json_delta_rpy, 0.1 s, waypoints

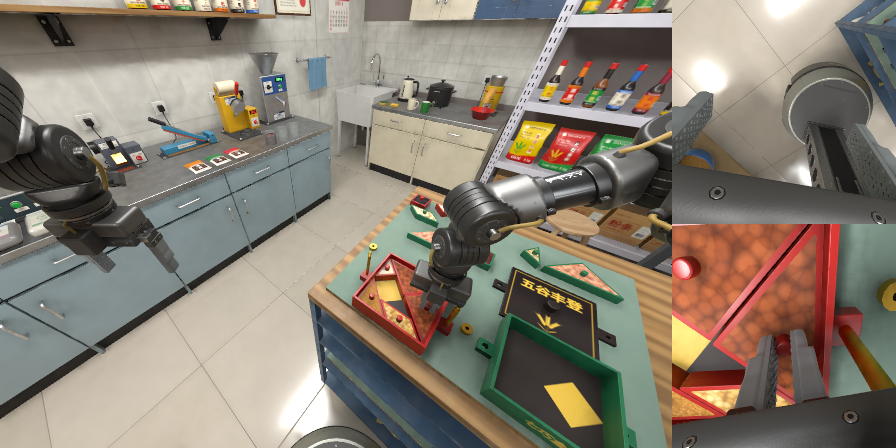R 414 -223 64, -1 0 -100, -49 -87 0, 13. L 394 365 243, 0 0 -100, 0 -100 0, 110. Base. Camera 135 0 573, 75 0 -66, 0 -100 0

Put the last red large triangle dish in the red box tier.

{"right": {"position": {"x": 0.2, "y": 0.6, "z": -3.4}, "rotation": {"roll": 0.0, "pitch": -0.1, "yaw": 0.0}, "grip": 0.00}, "left": {"position": {"x": -0.2, "y": 0.0, "z": 0.0}}}
